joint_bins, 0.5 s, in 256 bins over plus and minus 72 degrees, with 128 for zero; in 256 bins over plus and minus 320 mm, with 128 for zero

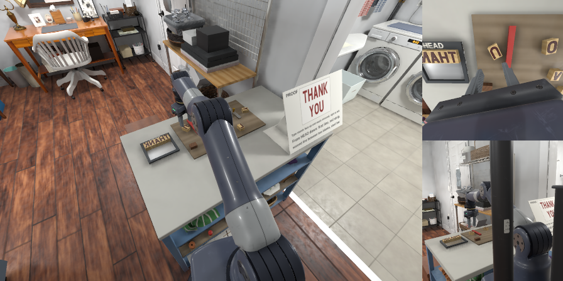R joints -10 69 26 0 84 -27, 714 119 92, 1 0 -100, 60 -80 0, 44. Torso joints 502. Base. Head -12 47. Camera 20 137 688, 67 -14 -73, -21 -98 0

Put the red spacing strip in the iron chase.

134 133 124 128 127 147 102 128 128 128 128 128 128
